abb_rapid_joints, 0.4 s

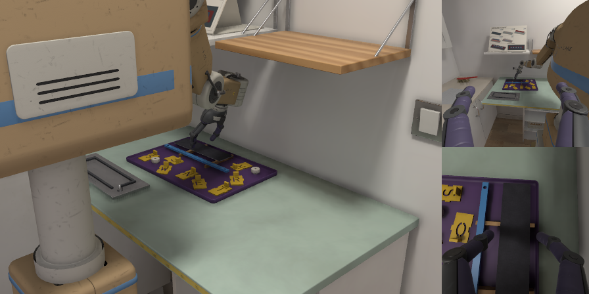R joints 22 24 70 52 -42 -69 56, 374 -628 45, 47 2 -88, 5 -100 0, 68, tips 0 -43 146, 0 42 147. L joints -13 52 39 131 -66 50 152, 249 231 445, 12 -99 -7, -99 -12 2, 126, tips 0 75 146, 0 -74 147. Torso joints 724. Base. Camera -782 311 614, 70 -61 -37, -66 -75 -1
T_ROB_R: MoveAbsJ [22.1,23.9,69.7,51.6,-41.6,-68.5,55.5], vmax, fine, tool0;
T_ROB_R: g_MoveTo 68.0;
T_ROB_R: Set_thumb [0.0,-42.6,146.3];
T_ROB_R: Set_index [0.0,42.0,146.8];
T_ROB_L: MoveAbsJ [-12.9,51.9,39.0,130.7,-65.7,50.1,152.1], vmax, fine, tool0;
T_ROB_L: g_MoveTo 126.1;
T_ROB_L: Set_thumb [0.0,74.6,146.0];
T_ROB_L: Set_index [0.0,-74.1,146.5];
Set_torso [724.0];
Set_base [0.0,0.0,0.0];

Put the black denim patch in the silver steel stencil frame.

T_ROB_R: MoveAbsJ [21.5,24.5,68.0,48.1,-38.6,-64.8,53.9], vmax, fine, tool0;
T_ROB_R: g_MoveTo 61.1;
T_ROB_R: Set_thumb [0.0,-39.3,146.3];
T_ROB_R: Set_index [0.0,37.3,146.8];
Set_base [0.2,-0.1,0.0];
